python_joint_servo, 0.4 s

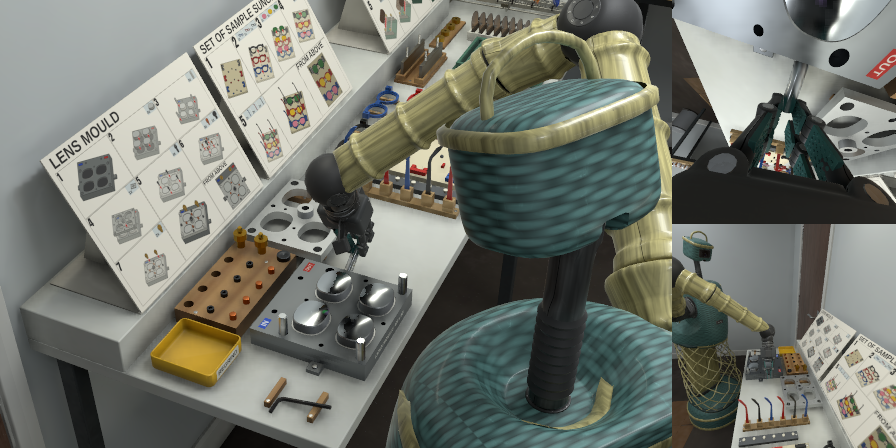R joints 125 24 37 106 -94 -65 -53, 805 -202 70, 30 -40 -87, 79 61 0, 15. Torso joints 586. Base. Camera -404 477 1115, 72 -37 -59, -47 -88 -1
arm.servo_j([2.184, 0.415, 0.652, 1.849, -1.636, -1.133, -0.929])
arm.gripper.move(0.015)
torso.move(0.586)
base.move(0.000, 0.000, 0.000)

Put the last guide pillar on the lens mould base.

arm.servo_j([2.193, 0.426, 0.666, 1.849, -1.600, -1.130, -0.956])
arm.gripper.move(0.000)
